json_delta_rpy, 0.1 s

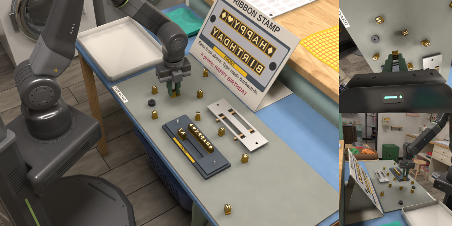R 398 -269 92, 0 0 -100, 82 -58 0, 15. Base. Camera -470 -849 1072, 57 39 -72, 56 -83 -1

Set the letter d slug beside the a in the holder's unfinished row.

{"arm": {"position": {"x": -18.5, "y": -20.0, "z": 0.0}, "rotation": {"roll": -0.1, "pitch": 0.1, "yaw": 1.8}, "grip": 0.00}}
